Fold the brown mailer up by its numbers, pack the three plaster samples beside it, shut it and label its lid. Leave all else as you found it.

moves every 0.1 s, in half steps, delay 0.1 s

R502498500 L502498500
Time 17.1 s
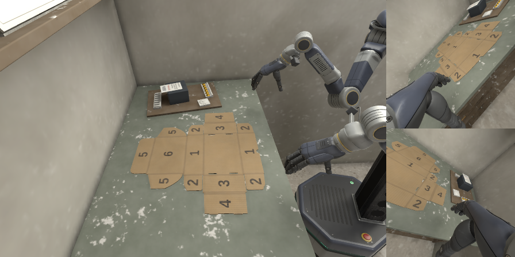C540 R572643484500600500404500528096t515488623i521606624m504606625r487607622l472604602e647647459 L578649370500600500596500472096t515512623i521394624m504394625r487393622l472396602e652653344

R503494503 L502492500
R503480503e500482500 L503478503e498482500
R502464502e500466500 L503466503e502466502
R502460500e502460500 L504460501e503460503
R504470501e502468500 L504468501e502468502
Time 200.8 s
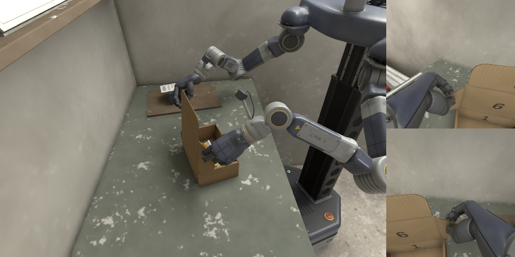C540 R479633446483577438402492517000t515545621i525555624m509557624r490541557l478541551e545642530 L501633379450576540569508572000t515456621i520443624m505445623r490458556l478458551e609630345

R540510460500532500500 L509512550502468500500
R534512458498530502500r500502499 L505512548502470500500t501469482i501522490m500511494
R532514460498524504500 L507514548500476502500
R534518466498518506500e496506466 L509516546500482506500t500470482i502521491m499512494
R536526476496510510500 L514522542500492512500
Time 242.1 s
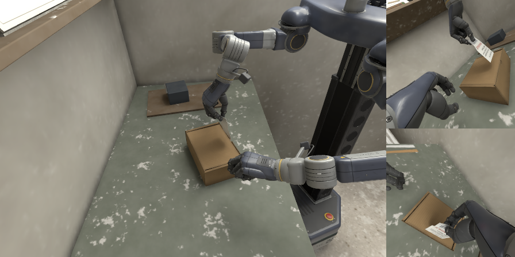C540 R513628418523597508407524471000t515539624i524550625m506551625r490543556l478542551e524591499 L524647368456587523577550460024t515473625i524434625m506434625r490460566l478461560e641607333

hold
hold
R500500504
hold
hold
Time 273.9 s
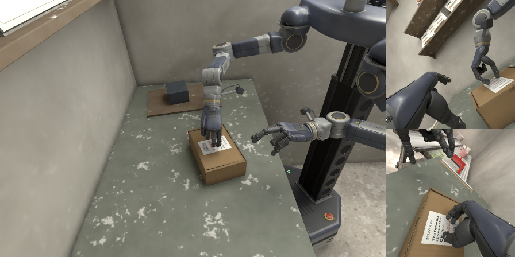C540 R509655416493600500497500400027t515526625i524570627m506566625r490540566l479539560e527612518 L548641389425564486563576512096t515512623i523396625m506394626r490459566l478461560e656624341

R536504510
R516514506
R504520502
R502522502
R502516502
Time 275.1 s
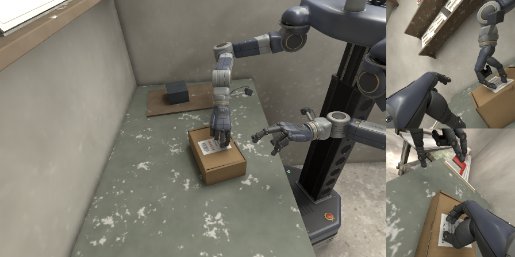C540 R516658417493600499496499400023t515528624i523565625m506566625r490540566l479539560e528614521 L548641389425564486563577512096t515512623i523396625m506394626r490459566l478461560e656624341

Rt500500501
hold
hold
Ri501501500
hold
Rt499499500
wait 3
Ri500501501
hold
hold
Rt499499501
hold
hold
Rt499498500
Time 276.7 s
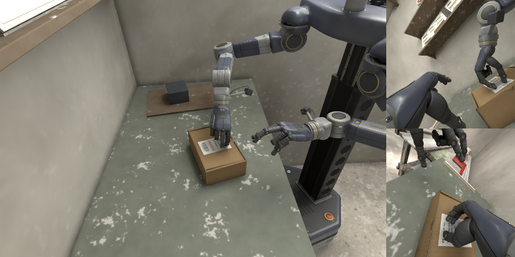C540 R516658418493600499495499400022t515529625i524565626m506566625r490540566l479539560e528614521 L548641389425564486563577512096t515512623i523396625m506394626r490459566l478461560e656624341

hold
hold
Rt499498500
Rt499498500i500502500
hold
hold
Ri500502501
hold
hold
Ri501503501
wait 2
R500486504
R500462506t500493501i500508501m500504500e494476500
R502440516t500487500i500514500m500513500e494464510
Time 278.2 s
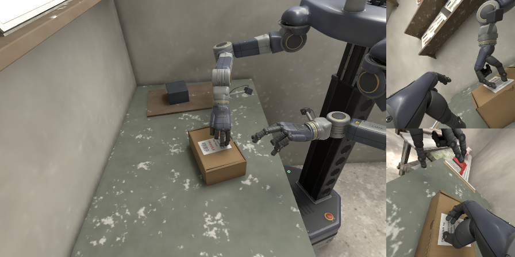C540 R516658418493600500496500400025t514527624i524567626m506566625r490540566l479539560e528614521 L548641389425564486563577512096t515512623i523396625m506394626r490459566l478461560e656624341

R502434532t501481500i500519499m500520500e498464524
R501442554t501477500i500522499m500524500
R497456572t500475499i500523499m500525500
R493464582t500481498i499517499m500519500
R493468586i499509498e529496572
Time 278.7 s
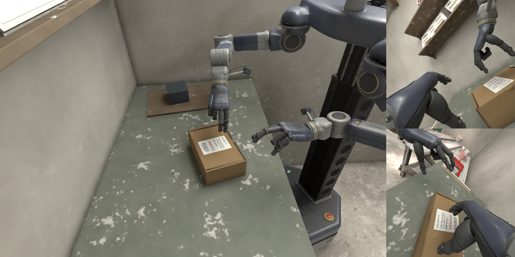C540 R515642431493600500496500400091t515494625i524601626m506599626r490540566l479539560e529607530 L548641389425564486563577512096t515512623i523396625m506394626r490459566l478461560e656624341

R493470588e533494570
R493470588e537498568
R495470588e539502562
R495472582i501504499e537502552
R497484550e522500530
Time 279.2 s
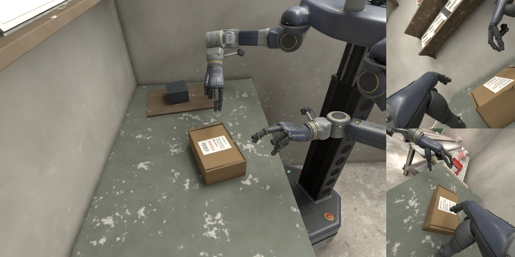C540 R513633455492600500496499400096t515488623i523602626m506606626r490540566l479539560e538606549 L548641389425564486563577512096t515512623i523396625m506394626r490459566l478461560e656624341

R500494516e506494510
Re498494500
hold
hold
hold
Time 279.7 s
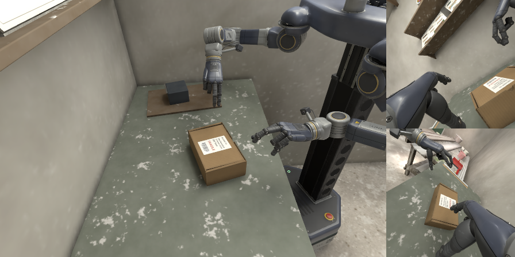C540 R513632458493600500496500400096t515488623i524605625m506606626r490540566l479539560e541606553 L548641389425564486563576512096t515512623i523396625m506394626r490459566l478461560e656624341

hold
hold
hold
hold
hold
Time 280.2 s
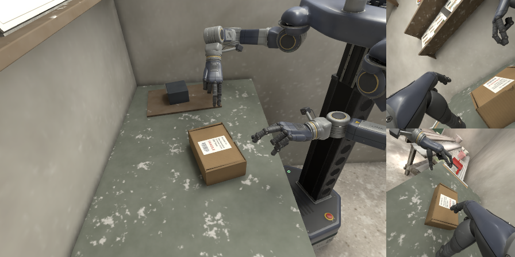C540 R513632459493600500496500400096t515488623i524605625m506606626r490540566l479539560e541606553 L548641389425564486563577512096t515512623i523396625m506394626r490459566l478461560e656624341

hold
hold
hold
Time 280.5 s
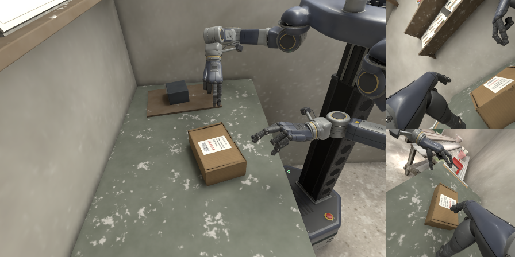C540 R513632459493600500496500400096t515488623i524605625m506606626r490540566l479539560e541606553 L548641389425564486563577512096t515512623i523396625m506394626r490459566l478461560e656624341

hold
hold
hold
hold
hold
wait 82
done
